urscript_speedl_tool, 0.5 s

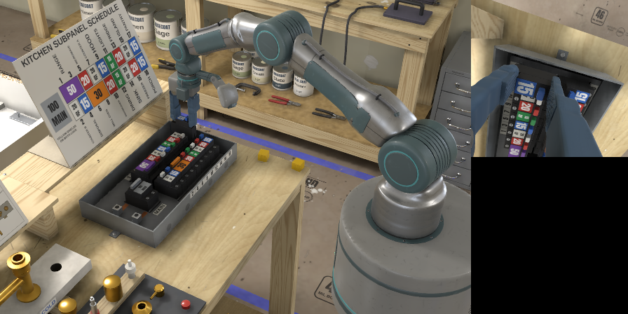R -135 1097 1569, 0 100 0, 87 0 -50, 45. Base. Camera 2065, 0 62 79, 100 0 0

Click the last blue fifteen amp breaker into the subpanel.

speedl(in_tool([-0.004, 0.003, 0.028, 0.00, 0.00, 0.00]), a=5)
rq_move(155)
set_base([0.000, 0.000, 0.000])
